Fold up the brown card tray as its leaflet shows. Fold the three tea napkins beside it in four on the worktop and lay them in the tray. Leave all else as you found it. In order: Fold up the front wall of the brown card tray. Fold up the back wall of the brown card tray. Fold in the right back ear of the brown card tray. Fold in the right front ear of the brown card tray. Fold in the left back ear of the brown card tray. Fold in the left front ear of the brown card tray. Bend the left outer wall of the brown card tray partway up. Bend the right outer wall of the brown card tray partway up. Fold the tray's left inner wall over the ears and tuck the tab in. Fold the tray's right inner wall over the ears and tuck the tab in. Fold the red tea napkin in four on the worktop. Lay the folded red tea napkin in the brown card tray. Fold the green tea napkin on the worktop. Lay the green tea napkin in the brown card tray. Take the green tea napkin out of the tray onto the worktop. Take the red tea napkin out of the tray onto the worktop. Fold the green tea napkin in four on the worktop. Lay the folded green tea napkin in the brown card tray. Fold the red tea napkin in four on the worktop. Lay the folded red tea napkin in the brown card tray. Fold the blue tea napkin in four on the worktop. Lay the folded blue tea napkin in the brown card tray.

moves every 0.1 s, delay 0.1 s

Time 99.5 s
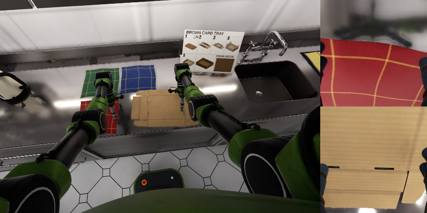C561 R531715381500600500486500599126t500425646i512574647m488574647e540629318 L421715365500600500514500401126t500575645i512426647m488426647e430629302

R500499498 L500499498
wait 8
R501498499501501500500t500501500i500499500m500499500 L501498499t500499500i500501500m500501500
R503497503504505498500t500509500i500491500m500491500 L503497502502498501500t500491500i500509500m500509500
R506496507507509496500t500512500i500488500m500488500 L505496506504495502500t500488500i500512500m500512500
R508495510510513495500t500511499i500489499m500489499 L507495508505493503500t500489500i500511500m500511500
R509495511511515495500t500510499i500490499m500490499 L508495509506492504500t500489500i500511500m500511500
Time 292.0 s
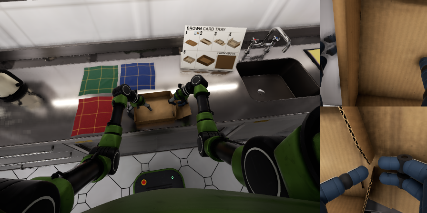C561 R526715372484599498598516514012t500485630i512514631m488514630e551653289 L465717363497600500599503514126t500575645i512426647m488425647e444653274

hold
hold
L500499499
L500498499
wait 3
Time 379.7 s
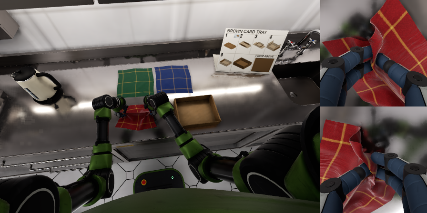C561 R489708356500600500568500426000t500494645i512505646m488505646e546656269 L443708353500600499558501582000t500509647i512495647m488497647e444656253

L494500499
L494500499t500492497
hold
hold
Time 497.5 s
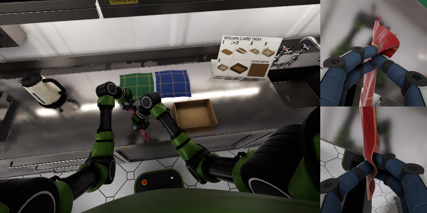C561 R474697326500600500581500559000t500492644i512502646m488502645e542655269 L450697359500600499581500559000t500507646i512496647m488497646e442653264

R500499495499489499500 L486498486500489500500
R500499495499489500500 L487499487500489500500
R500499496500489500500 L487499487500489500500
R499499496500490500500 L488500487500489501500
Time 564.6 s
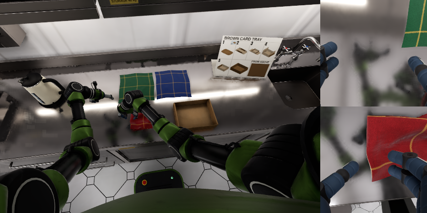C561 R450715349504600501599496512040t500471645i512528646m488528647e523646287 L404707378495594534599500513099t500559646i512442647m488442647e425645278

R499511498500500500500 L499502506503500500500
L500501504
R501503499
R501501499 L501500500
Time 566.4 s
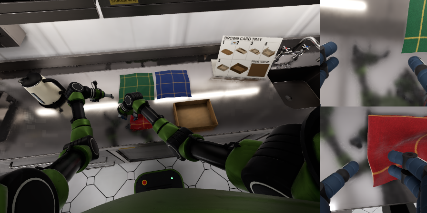C561 R450719349505600501599495512040t500471645i512528646m488528647e522645288 L403707380496593537599500512099t500559646i512442647m488442647e425644279

R501510499
R501513499
R502515499
R502516499
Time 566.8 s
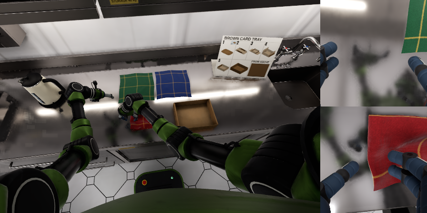C561 R450722349505600501599495512040t500471645i512528646m488528647e522644289 L403707380495593537599500513099t500559646i512442647m488442647e425644279

R502514499500499500500
R501511500
R501507500
hold
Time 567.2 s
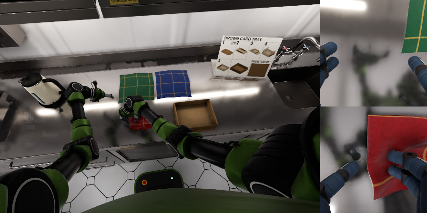C561 R450726349505600501599495512040t500471645i512528646m488528647e521644290 L403707380495593537599500513099t500559646i512442647m488442647e425644279

hold
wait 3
R501500499
R501501499
R501501499
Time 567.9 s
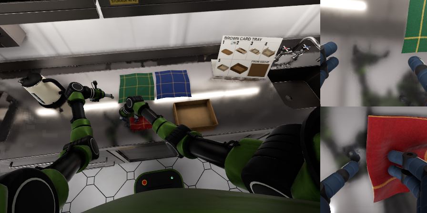C561 R450727349505600501599495513040t500471645i512528646m488528647e520643290 L403707380495593537599500513099t500559646i512442647m488442647e425644279

R501501499
R502501499
hold
hold
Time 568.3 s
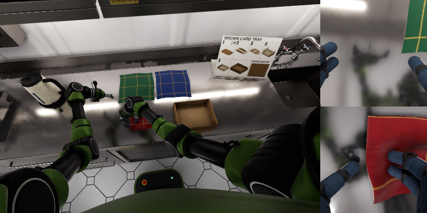C561 R450728349505600501599495513040t500471645i512528646m488528647e520643291 L403707380496593537599500513099t500559646i512442647m488442647e425644279

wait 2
Rt500505500i500495500m500494500
hold
Rt500505500m500494500
Rt500505500i500496500m500494500
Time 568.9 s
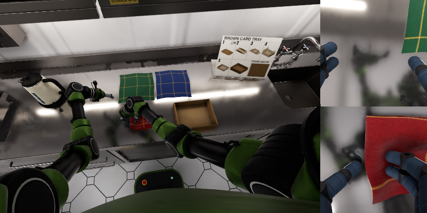C561 R450728349505600501599495513032t500475645i512524646m488523647e520643291 L403707380496593537599500513099t500559646i512442647m488442647e425644279

Rt500505500i500496500m500494500
Rt500505500i500496500m500494500
Rt500505500i500496500m500494500
Rt500505500i500496500m500494499
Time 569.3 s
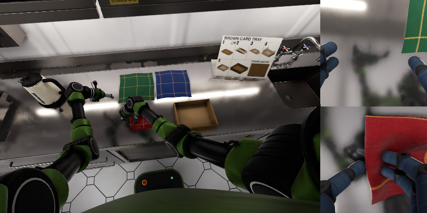C561 R450728349505600501599495513021t500480645i512520646m488517647e520643291 L403707380495593537599500513099t500559646i512442647m488442647e425644279

R501500499t500505500i500496500m500494499
Rt500505500i500496500m500495500
Rt500505500i500496500m500495500
R501500499t500505500i500495500m500495500
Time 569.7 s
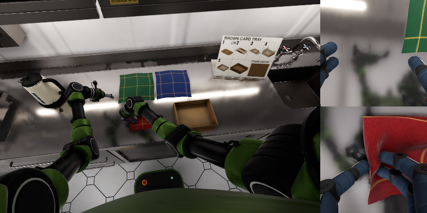C561 R450728349505600501599495513010t500486645i512515646m488511647e520643291 L403707380495593537599500513099t500559646i512442647m488442647e425644279

Rt500505500i500495500m500494500
Rt500506500i500495500
Rt500505499i500495500m500498499
Rt500501499i500495500
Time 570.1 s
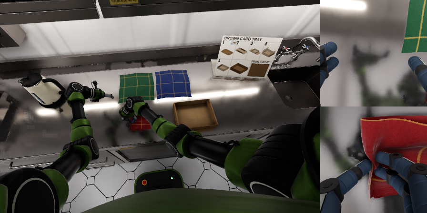C561 R450728350505600501599495513002t500490647i512511647m488507647e520643291 L403707380495593537599500513099t500559646i512442647m488442647e425644279

Ri500495500
Ri500494500
Ri500494500
R501501498i500494500
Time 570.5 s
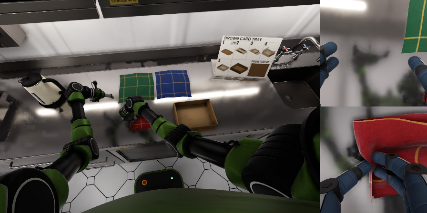C561 R450728350505600501599495513000t500489646i512506647m488507646e520643291 L403707380495593537599500513099t500559646i512442647m488442647e425644280

Rt500507497i500495497m500496498
R501501498t500518491i500487493m500487494
Rt500528484i500480488m500480490
R502500499t500530482i500477487m500479489
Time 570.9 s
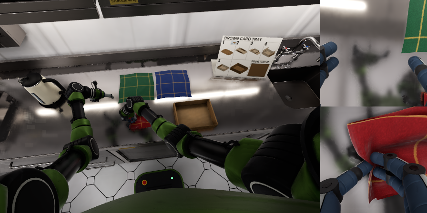C561 R450728350505600501599495513000t500490645i512504647m488505646e520643291 L403707380495593537599500513099t500559646i512442647m488442647e425644280

hold
Rt500529482
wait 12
R502501498
hold
hold
hold
R502497499
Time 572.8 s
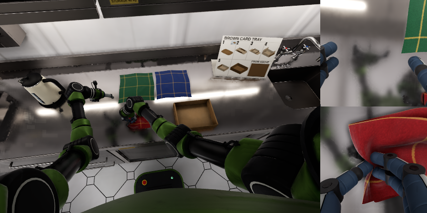C561 R450728349505600501599495513000t500491645i512504647m488504645e520643291 L403707380495593537599500513099t500559646i512442647m488442647e425644280

R502494499500500501500
R503490499
R503487499
R504484499500501501500
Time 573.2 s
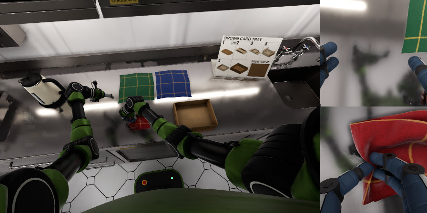C561 R450727349504600501599496513000t500492644i512503646m488504645e521644290 L403707380496593537599500513099t500559646i512442647m488442647e425644279

R505483499
R505482499
R506481499500500501500
R506480500
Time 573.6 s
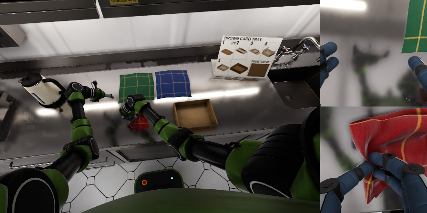C561 R451722349503600501599497512000t500492644i512503646m488504645e523645288 L403707380496593537599500512099t500559646i512442647m488442647e425644279

R507481499
R507483499500500501500
R507484499
R506486500
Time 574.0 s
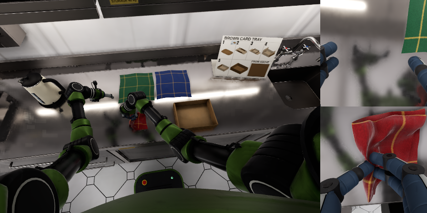C561 R453716349502600501599498512000t500492644i512503646m488504645e525647286 L403707380496593537599500513099t500559646i512442647m488442647e425644279

R506488500
hold
hold
R502498499
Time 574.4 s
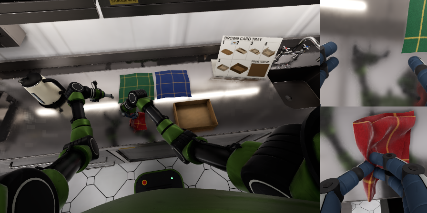C561 R454713350502600501599498512000t500492644i512503646m488504645e527647286 L403707380496593537599500513099t500559646i512442647m488442647e425644279

hold
hold
R502490499500500501500
R503482499
R504474499
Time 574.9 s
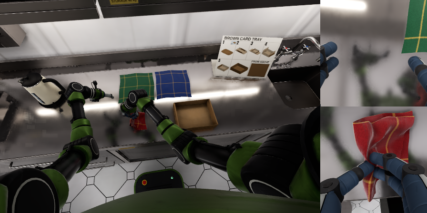C561 R454712350502600500599498512000t500492644i512503646m488504645e527647285 L403707380496593537599500513099t500559646i512442647m488442647e425644279

R506472499500500501500 L502499499
R507471500 L502499500
R509471500500500501500
R511472500500501501500 L502499500
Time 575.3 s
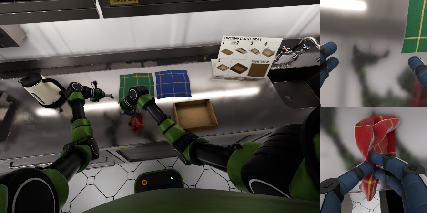C561 R456703350501600501599499512000t500492644i512503646m488504645e528648285 L404707380496593537599500512099t500559646i512442647m488442647e425644279

R513472500 L502499500
R515473499 L503499500
R516473500
R518474500501501500500 L503498500
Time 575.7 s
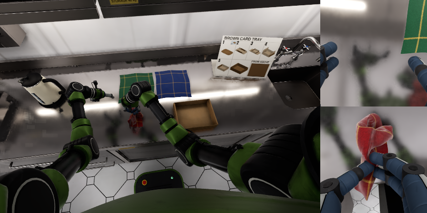C561 R459695350500600501599500511000t500492644i512503646m488504645e530649284 L404708381496593537599500512099t500559646i512442647m488442647e425644280

R521474501 L503498500
R527474501501502500500 L503498501501501501500
R534474501501503500500 L504499501
R543474502502504500500 L504499501
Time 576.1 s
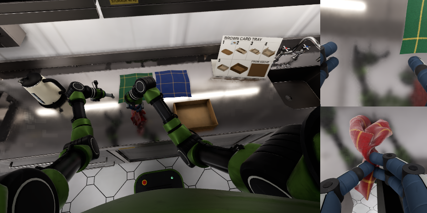C561 R466687351499600502600500510000t500492644i512503646m488504645e533650283 L404707381495593537599500512099t500559646i512442647m488442647e425644280

R550475502503504500500 L505499501
R556478503503505500500 L506499501
R560481504503505500500 L508499502
R562486504503505500500 L511500503
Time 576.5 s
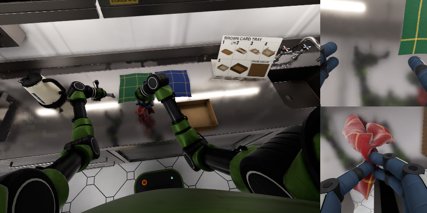C561 R481680352499600505600501505000t500492644i512503646m488504645e538652279 L405707382495593537599501512099t500559646i512442647m488442647e425644280

R564491504503504500500 L515500503501500500500
R566494505503505500500 L520501504
R569497505503505499500 L524501505502501500500
R572497505504505499500 L529501506502501501500
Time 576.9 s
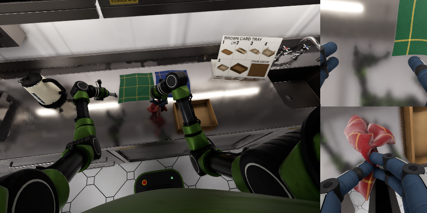C561 R500677354499600508600501500000t500492644i512503646m488504645e545654275 L410708383495592538599500512099t500559646i512442647m488442647e427645280

R574498505504505499500 L532502507502501501500
R575498505504505499500 L535503508502501501500
R575499506504504499500 L536503508
R572499506504504499500 L536503508502500501500
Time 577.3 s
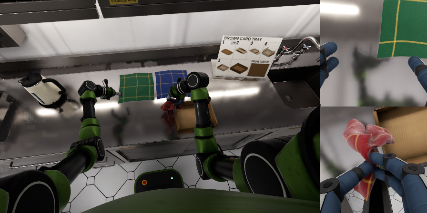C561 R523676356500599512600501495000t500492644i512503646m488504645e550655270 L419709386495592540599501510099t500559646i512442647m488442647e430645280

R569499506504503499500 L536504507
R564499505504502499500 L534504507502500501500
R560500505503501499500 L532504507
R556501505503501499500 L529504506
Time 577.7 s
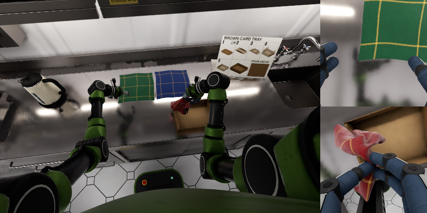C561 R544676359500599516600501492000t500492644i512503646m488504645e553655269 L430710389494591541599502511099t500559646i512442647m488442647e434646280

R554501505503501499500 L525503506
R551503505503500499500 L523503505
R548503504503500499500 L520503504
R543504504 L519504503
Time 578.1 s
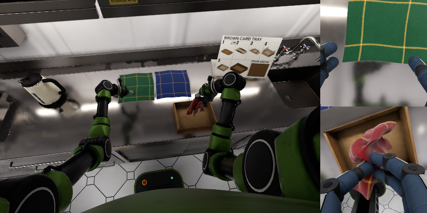C561 R561677361501598519600501492000t500492644i512503646m488504645e556655271 L438711391493591542599502510099t500559646i512442647m488442647e436645281

R538505503502500499500 L517504503
R532505503 L516504503
R526506502 L515504503501500501500
R519506501501500500500 L513504503
